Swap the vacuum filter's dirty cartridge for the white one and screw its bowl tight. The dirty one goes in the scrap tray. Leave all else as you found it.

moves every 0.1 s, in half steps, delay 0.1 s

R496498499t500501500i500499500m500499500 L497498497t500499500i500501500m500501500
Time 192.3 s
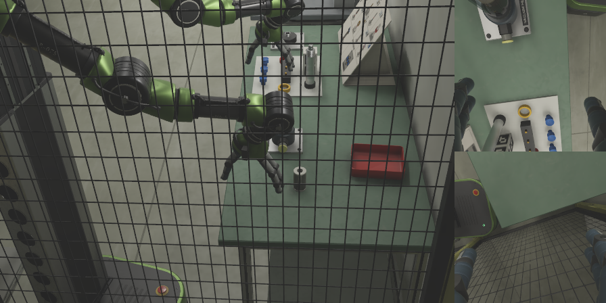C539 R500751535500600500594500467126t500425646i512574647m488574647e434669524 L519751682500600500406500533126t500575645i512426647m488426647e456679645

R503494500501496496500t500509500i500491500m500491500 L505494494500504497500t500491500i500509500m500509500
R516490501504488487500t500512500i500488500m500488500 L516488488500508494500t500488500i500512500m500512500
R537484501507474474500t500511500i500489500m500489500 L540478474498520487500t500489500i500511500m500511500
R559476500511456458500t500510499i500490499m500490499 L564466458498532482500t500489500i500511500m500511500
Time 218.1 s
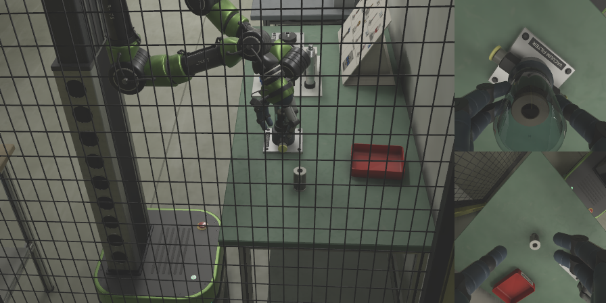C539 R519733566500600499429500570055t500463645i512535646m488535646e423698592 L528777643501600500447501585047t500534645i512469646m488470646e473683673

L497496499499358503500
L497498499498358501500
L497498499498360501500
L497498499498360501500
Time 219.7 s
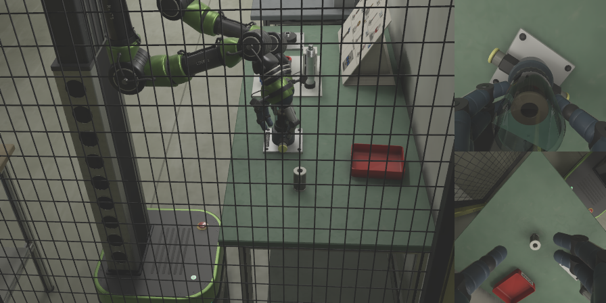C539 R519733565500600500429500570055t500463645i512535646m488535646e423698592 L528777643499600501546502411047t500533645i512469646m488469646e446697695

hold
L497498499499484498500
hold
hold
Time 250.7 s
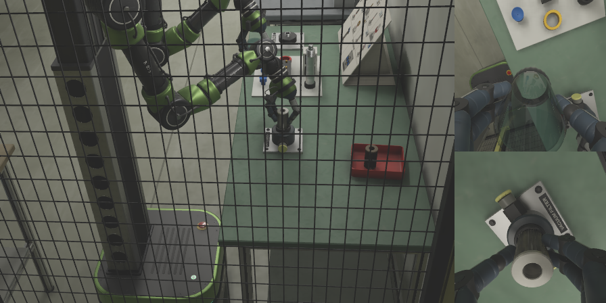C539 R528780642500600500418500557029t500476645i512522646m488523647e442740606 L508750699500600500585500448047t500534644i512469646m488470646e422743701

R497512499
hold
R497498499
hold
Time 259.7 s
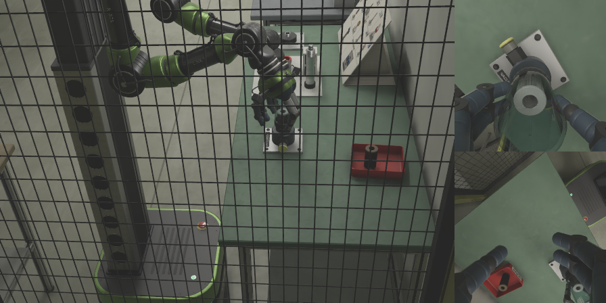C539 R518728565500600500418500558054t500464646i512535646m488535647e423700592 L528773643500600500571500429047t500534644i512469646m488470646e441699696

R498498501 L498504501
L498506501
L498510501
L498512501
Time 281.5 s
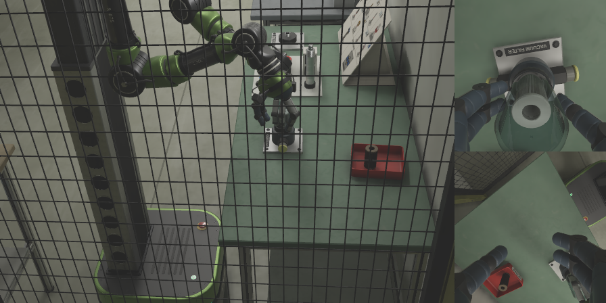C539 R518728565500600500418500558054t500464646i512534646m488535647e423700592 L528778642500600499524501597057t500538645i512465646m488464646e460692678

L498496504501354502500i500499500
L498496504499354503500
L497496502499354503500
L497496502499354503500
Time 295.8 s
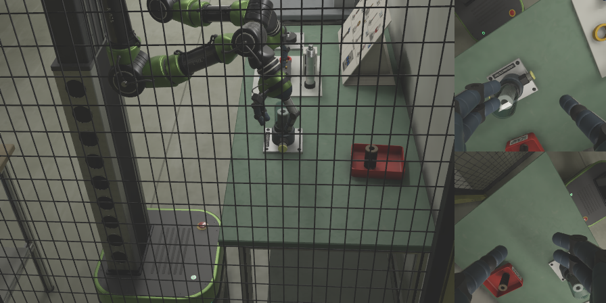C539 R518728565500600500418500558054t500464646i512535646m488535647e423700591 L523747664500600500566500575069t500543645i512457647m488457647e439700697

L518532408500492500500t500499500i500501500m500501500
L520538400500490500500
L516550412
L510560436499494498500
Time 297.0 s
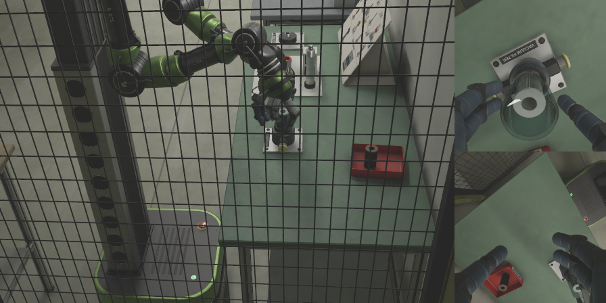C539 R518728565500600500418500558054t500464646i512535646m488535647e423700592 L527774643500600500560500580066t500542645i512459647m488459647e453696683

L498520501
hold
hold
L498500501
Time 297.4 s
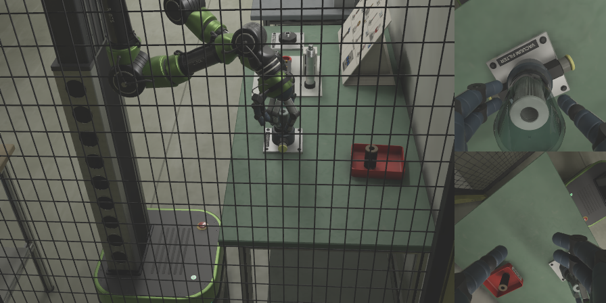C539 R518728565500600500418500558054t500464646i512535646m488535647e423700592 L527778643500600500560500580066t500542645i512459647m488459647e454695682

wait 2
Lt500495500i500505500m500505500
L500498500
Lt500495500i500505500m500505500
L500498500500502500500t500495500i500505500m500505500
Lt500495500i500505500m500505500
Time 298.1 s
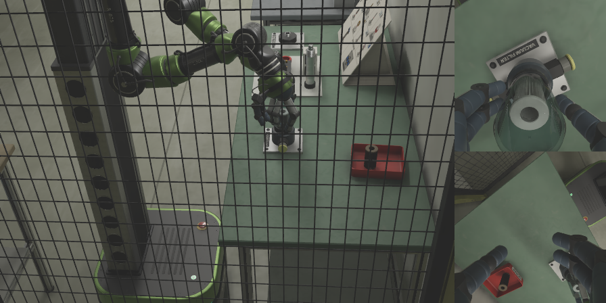C539 R518728565500600500418500558054t500464646i512535646m488535647e423700592 L527778643500600500560500580057t500537646i512463647m488463647e454695682

Lt500499500i500505500m500505500
L498500501500502500500t500501500i500505500m500505500
L498500501500504500500t500493499i500505499m500505499
L498500501500512500500t500478495i500514497m500515497
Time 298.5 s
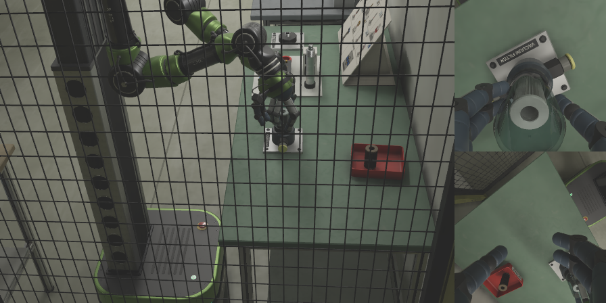C539 R518728565500600500418500558054t500464646i512535646m488535647e423700592 L528778643500600500561500579052t500536646i512467647m488467647e454695682

L499498503500520500500t500466488i500524493m500524493
L498498501500526500500t500464486i500527492m500527492
L498498501500530500500t500464485i500529491m500528491
L496498501500532500500t500465486
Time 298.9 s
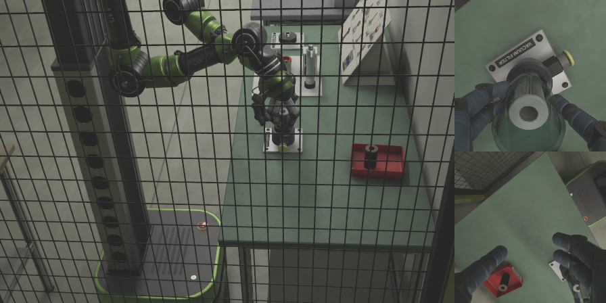C539 R518728565500600500418500558054t500464646i512534646m488535647e423700592 L528778643500600500569500573047t500532645i512468646m488468647e453696683

L496498501500534500500
L496498501500528500500
L498498501500496500500
hold
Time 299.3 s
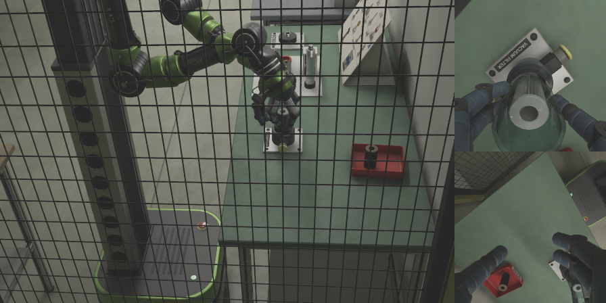C539 R518728565500600500418500558054t500464646i512535646m488535647e423700592 L528778643500600500578500563047t500532645i512468646m488469646e451697685

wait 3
Lt500475492i500521495m500520495
Lt500492498i500506499m500506499
L497498502500500500500t500501500i500499500m500499500
Lt500502500i500498500m500498500
L497498502500498500500t500503500i500497500m500497500
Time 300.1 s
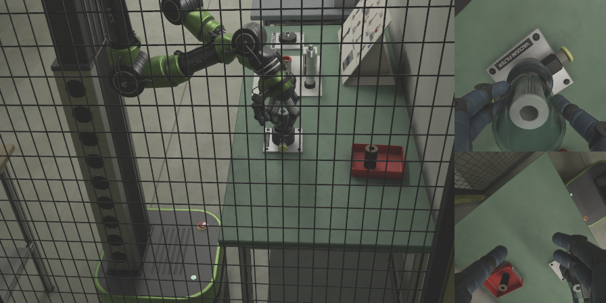C539 R518728565500600500418500558054t500464646i512535646m488535647e423700592 L528778643499600500574501568052t500535645i512466647m488467647e452696684

Lt500504500i500496500m500495500
L498490501t500513500i500488500m500486500
L498478501t500511501m500488500
L498458501i500492500m500492500
L498440501
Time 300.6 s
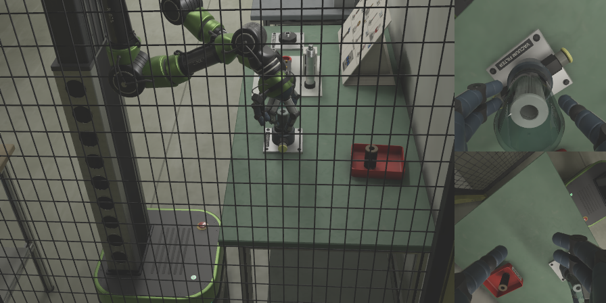C539 R518728565500600500418500558054t500464646i512535646m488535647e423700592 L528777643499600500573501568071t500545645i512457647m488456647e452696684

L498426501500502500500
L498416504
L495412518
L490412536500502500500
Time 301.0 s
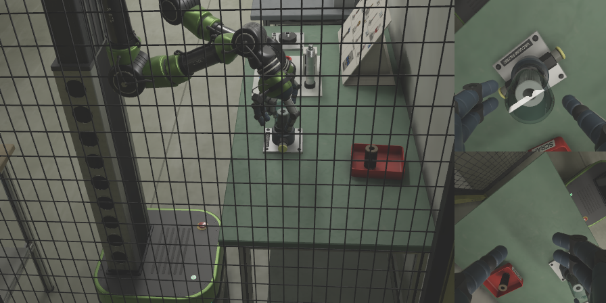C539 R518728565500600500418500558054t500464646i512535646m488535647e423700592 L528767643500600500574500568076t500548646i512454647m488454647e450697686

L485422563
L480432585
L476442598
L475450596502500499500
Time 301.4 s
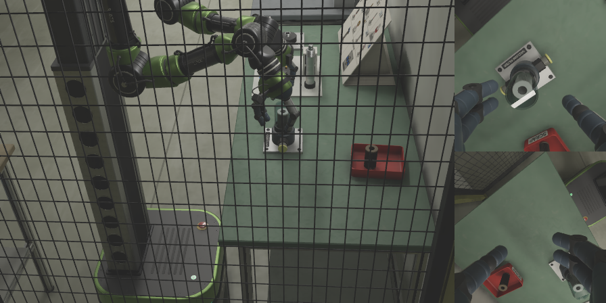C539 R518728565500600501418500558054t500464646i512534646m488535647e423700592 L526754651500600500574501567076t500548646i512454647m488454647e444699692

L478460579
L484472559
L490484536
L495492518
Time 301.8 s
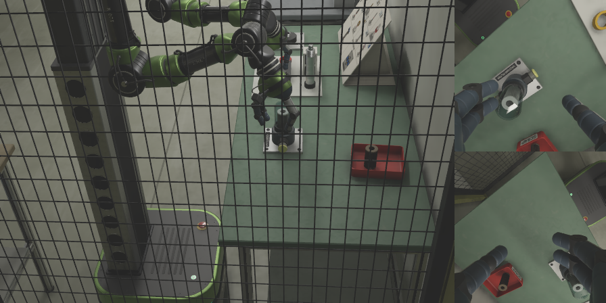C539 R518728565500600500418500558054t500464646i512535646m488535647e423700592 L523747664500600500574500567076t500548646i512454647m488454647e437700698

hold
hold
hold
hold
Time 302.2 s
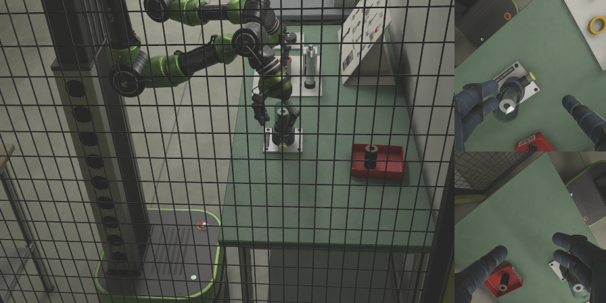C539 R518728565500600500418500558054t500464646i512535646m488535647e423700591 L522746666500600500574500567076t500548646i512454647m488454647e436700699

hold
hold
hold
hold
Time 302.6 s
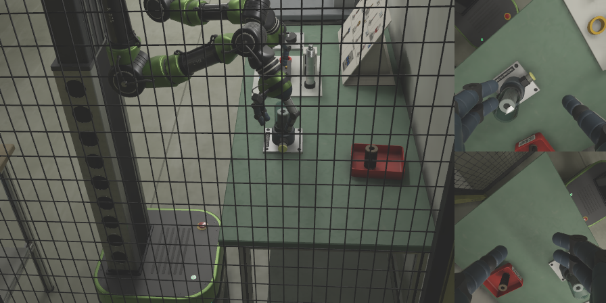C539 R518728565500600500418500558054t500464646i512535646m488535647e423700591 L522746666500600500574500567076t500548646i512454647m488454647e436700699

hold
hold
hold
hold
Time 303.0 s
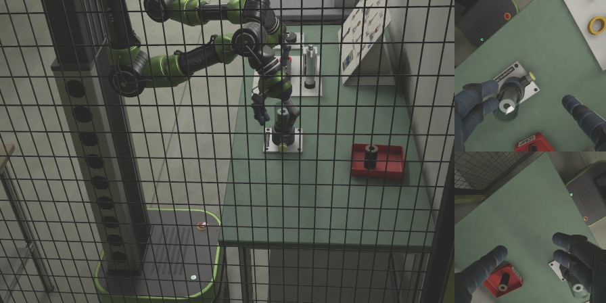C539 R518728565500600500418500558054t500464646i512535646m488535647e423700591 L522746666500600500574500567076t500548646i512454647m488454647e436700699

done
